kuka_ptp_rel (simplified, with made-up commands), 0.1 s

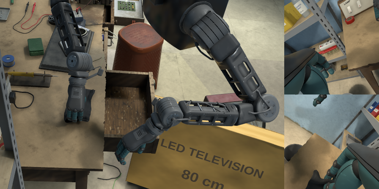R joints 79 17 -114 99 -139 33 -130, 436 103 772, 3 4 -100, 49 87 5, 2, tips 15 30 124, 22 46 124, 4 47 125, -13 47 121. L joints -39 38 22 139 35 -64 12, 349 359 827, 0 1 -100, -100 7 0, 55, tips 15 -12 124, 21 -82 126, 4 -82 125, -13 -82 121. Torso joints 317. Base. Camera 797 975 1870, -42 -57 -70, -87 48 13

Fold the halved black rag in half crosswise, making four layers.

R: PTP_REL {A1 0.11, A2 0.14, A3 0.02, A4 0.27, A5 0.02, A6 0.10, A7 0.04}
R: GRIP(0.0)
L: GRIP(55.1)
